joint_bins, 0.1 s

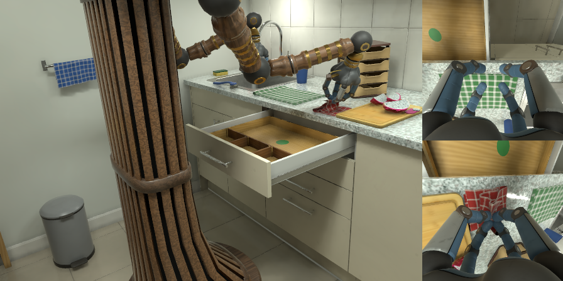R joints -42 49 71 90 -21 -116 -71, 732 -112 970, 4 45 -89, 69 63 35, 9, tips 0 -15 174, 12 0 172, 0 13 173, -11 0 172. L joints 57 51 -73 109 55 -114 -8, 638 315 1028, 0 0 -100, -71 71 0, 50, tips 0 35 179, 35 0 179, 0 -35 179, -34 0 179. Torso joints 455. Base. Camera -528 -1170 1413, 47 81 -35, 84 -53 -8

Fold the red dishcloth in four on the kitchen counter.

131 130 132 124 126 128 125 0 128 128 128 128 128 128 128 128 128 128 128 128 128 128 128 128 128 128 128 65 128 128 128 128 128 128 128 128 128 128 128 128 128 128 128 128
